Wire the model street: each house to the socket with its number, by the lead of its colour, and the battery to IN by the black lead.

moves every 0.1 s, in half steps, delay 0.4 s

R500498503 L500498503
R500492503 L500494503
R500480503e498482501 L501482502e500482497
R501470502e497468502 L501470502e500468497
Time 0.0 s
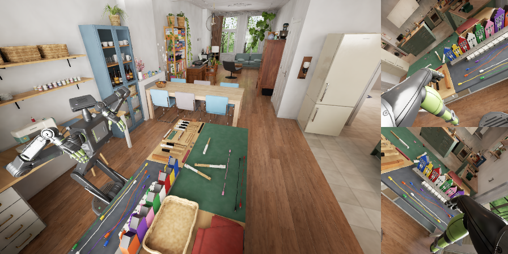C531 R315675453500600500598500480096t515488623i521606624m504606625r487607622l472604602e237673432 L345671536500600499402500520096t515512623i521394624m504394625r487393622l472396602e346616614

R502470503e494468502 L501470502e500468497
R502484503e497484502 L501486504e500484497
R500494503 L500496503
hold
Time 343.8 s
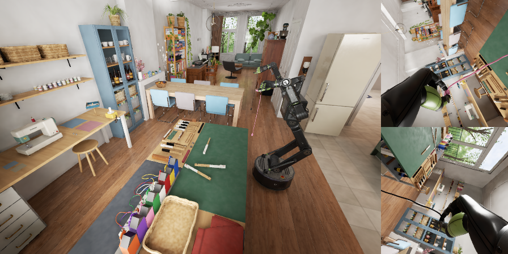C531 R715616789429544555439500421001t516536624i516559625m507545562r490543556l478542551e809648793 L655615604410544497503500400001t515464624i516441625m506455562r490457556l478458550e729649547

B501475531
B501470538
B501466544
B502462549
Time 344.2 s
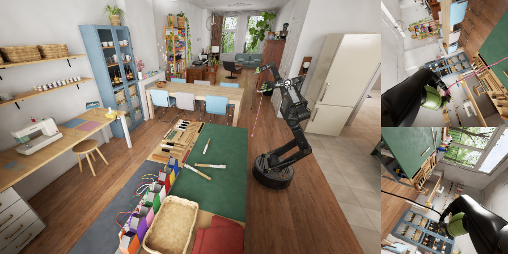C531 R711615788427544553442500419001t516536624i516559625m507545562r490543556l478542551e806648797 L658616601410544494507500400001t515464624i516441625m506455562r490457556l478458550e733649548

Rt500510497 B502457555
B502453560
B503450565
B504446569
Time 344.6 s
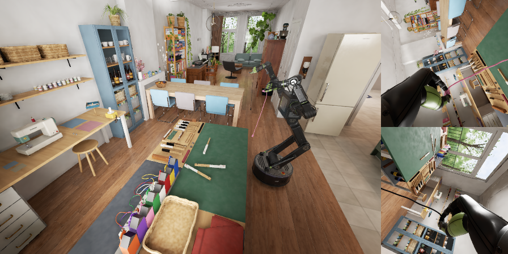C531 R700615792421544543452500412001t516536624i516559625m507545562r490543556l478542551e794648809 L670615600412544483519500402001t515464624i516441625m506455562r490457556l478458550e749649555

B504443573
B504441576
B504439579
B505437581
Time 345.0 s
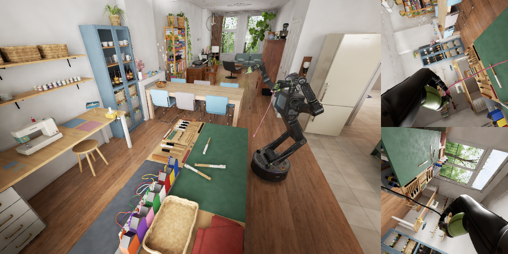C531 R683615793414544528469500405001t515536624i516559625m507545562r490543556l478542551e773648827 L689615598416544467537500407001t515464624i516441625m506455562r490457556l478458550e773649568

B505435583
B505434584
B505434585
B505434585
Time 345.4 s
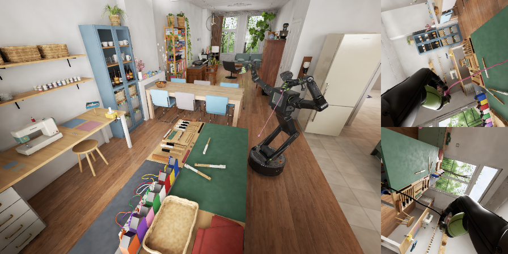C531 R661615790410544507492500400001t515536624i516559625m507545562r490543556l478542551e741648843 L712615602426544448557500418001t515464624i516441625m506455562r490457556l478458550e801649592

B505434585
Lt502490497i501509497 B505435583
B505436582
B505438580
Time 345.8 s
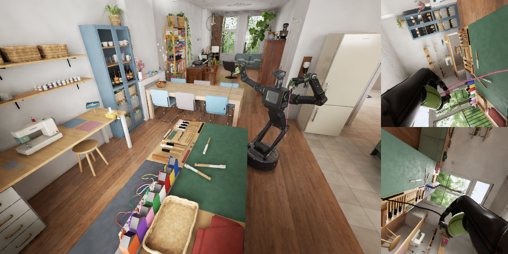C531 R638615781411544485517500401001t515536624i516559625m507545562r490543556l478542551e703648853 L735615612442544431576500435001t515464624i516441625m506455562r490457556l478458550e824649624

B505440577
B504443573
B503446570
B503449566
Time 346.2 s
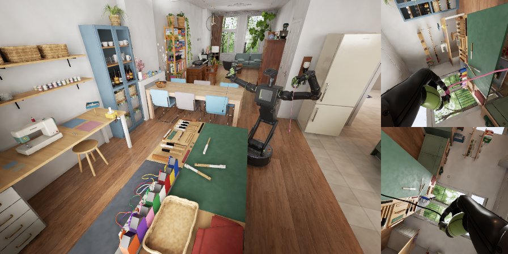C531 R619615767418544463541500409001t515536624i516559625m507545562r490543556l478542551e663648852 L755615628461544419590500456001t516464624i516441625m506455562r490457556l478458550e838649661

B503452561
B502456556
B502460551
B502465546
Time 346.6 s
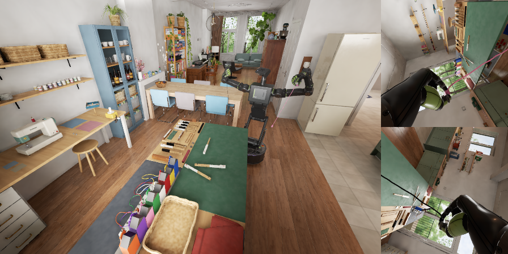C531 R605615750428544446560500420001t515536624i516560625m507545562r490543556l478542551e629648844 L768615644479544412597500477001t516464624i516441625m506455562r490457556l478458550e842649696

B501469540
B501474533
B501479526
B500485520
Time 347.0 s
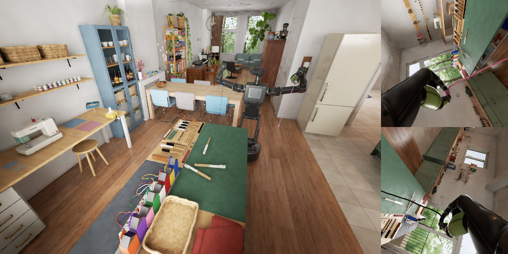C531 R597615737438544435572500431001t515536624i516559625m507545562r490543556l478542551e604648832 L775615659494544410600500493001t516464624i516441625m506455562r490457556l478458550e840649724

B500490513
B500495506
B500498501
B500496500
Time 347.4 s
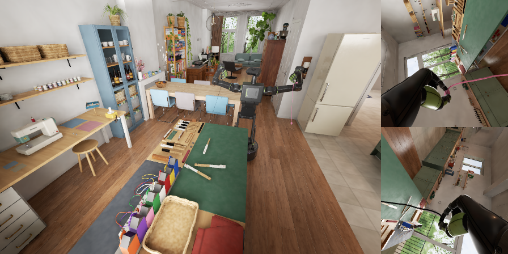C531 R594615728445544429579500438001t515536624i516559625m507545562r490543556l478542551e591648822 L778615667503544410600500503001t516464624i516441625m506455562r490457556l478458550e836649739

B500491500
B500486500
B500482500
B500478500
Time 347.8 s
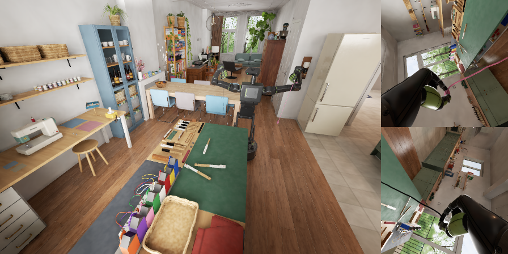C531 R593615726446544428580500440001t515536624i516560625m507545562r490543556l478542551e588648820 L779616668504544410600500505001t516464624i516441625m506455562r490457556l478458550e835649743

B500474500
B500470500
B500467500
B500463499
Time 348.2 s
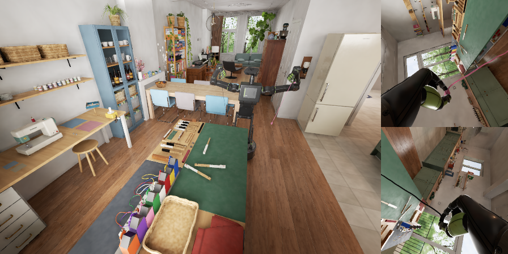C531 R588615728446544428580500440001t515536624i516560625m507545562r490543556l478542551e583648822 L773616670504544410600500505001t516464624i516441625m506455562r490457556l478458550e830649745

B500460499
B500456500
B500453500
B500449500
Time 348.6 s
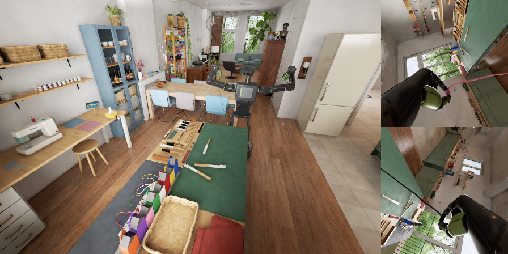C531 R575615732446544428580500440001t515536624i516560625m507545562r490543556l478542551e571648825 L761616674504544410600500505001t516464624i516441625m506455562r490457556l478458550e818649748

B500447499
B500444500
B500442500
B500440500
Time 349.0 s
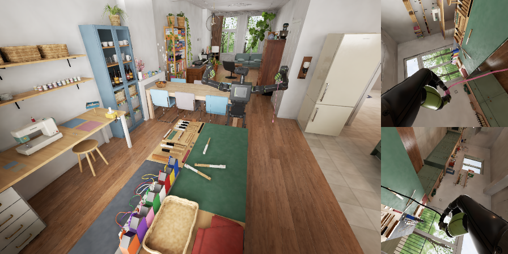C531 R556615738445544428580500439001t515536624i516560625m507545562r490543556l478542551e553648831 L742616680504544410600500504001t516464624i516441625m506455562r490457556l478458550e800649754

B500438499
B500436499
B500435499
B500434500
